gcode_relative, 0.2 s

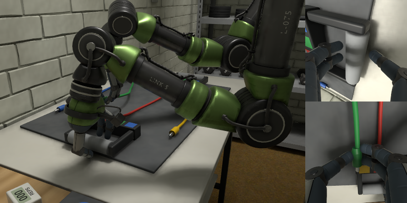R 513 177 78, -1 0 -100, -100 -6 1, 9, tips 0 -12 143, 12 14 146, -12 14 146. L 417 335 33, 19 -40 -90, -2 91 -41, 43, tips 0 31 145, 12 -30 147, -12 -30 147. Base. Camera 34 751 349, 45 -81 -36, -87 -49 1

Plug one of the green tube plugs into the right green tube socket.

T1 G91 G1 X-36.8 Y-6.0 Z-13.2 A-0.2 B1.8 C-0.2 S0.0
T2 G91 G1 X2.8 Y0.0 Z-1.4 A-0.1 B0.0 C-0.5 S43.3
